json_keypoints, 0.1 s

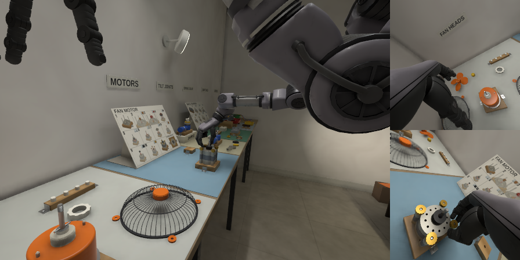R 488 -564 103, 0 0 -100, 93 37 0, 21, tips 14 28 124, 22 64 125, 5 64 125, -11 41 61, -28 39 54. L 602 158 394, 0 0 -100, -100 0 0, 96, tips 15 12 123, 26 -105 124, 5 -106 125, -16 -106 122, -40 -102 103. Base. Camera 406 342 360, 15 -97 -20, -99 -16 5
{"right": {"points": [487.9, -563.5, 222.6, 468.6, -571.5, 102.7, 506.7, -556.1, 102.6], "thumb": [13.7, 28.3, 123.8], "index": [22.0, 64.5, 124.9], "middle": [5.0, 64.4, 124.8], "ring": [-11.5, 40.6, 61.0], "little": [-27.5, 39.3, 54.2]}, "left": {"points": [601.9, 157.5, 513.8, 543.8, 157.6, 393.9, 659.8, 157.6, 393.8], "thumb": [15.0, 12.0, 123.1], "index": [25.9, -105.4, 124.4], "middle": [5.0, -106.2, 125.3], "ring": [-16.1, -106.4, 121.7], "little": [-39.7, -102.0, 103.2]}, "base": [0.0, 0.0, 0.000]}

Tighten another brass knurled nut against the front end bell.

{"right": {"points": [488.0, -564.8, 223.6, 471.7, -578.2, 103.7, 503.9, -552.2, 103.6], "thumb": [15.2, 28.2, 123.9], "index": [21.9, 64.2, 124.7], "middle": [5.0, 65.4, 124.8], "ring": [-11.5, 39.6, 65.0], "little": [-27.6, 38.5, 57.5]}, "left": {"points": [602.5, 157.2, 514.2, 544.4, 157.2, 394.2, 660.4, 157.2, 394.2]}, "base": [0.0, -0.1, 0.000]}
